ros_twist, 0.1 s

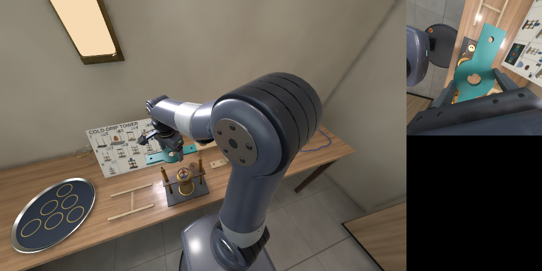R 400 140 324, 0 0 -100, 80 60 0, 86. Base. Camera 17 129 803, 66 -22 -72, -31 -95 0

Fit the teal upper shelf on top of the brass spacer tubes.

twist: {linear: {x: -0.016, y: -0.022, z: -0.014}, angular: {x: 0.00, y: 0.00, z: 0.00}}
gripper: {position: 0.075}
cmd_vel: {linear: {x: 0.000, y: 0.000}, angular: {z: 0.00}}
